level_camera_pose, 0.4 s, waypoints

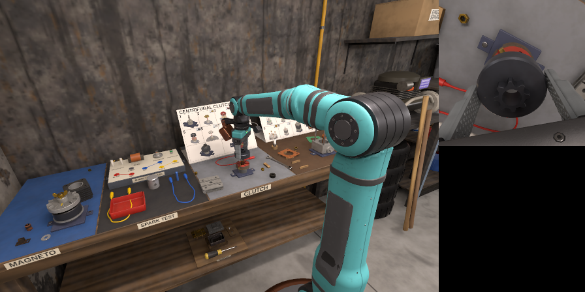R 76 473 938, 0 100 0, -47 0 -88, 74. Base. Camera 583, -3 42 91, 100 6 0
R519618485500600500453500412074 B500500500

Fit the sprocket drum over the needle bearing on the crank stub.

R519623484500600500453500412069
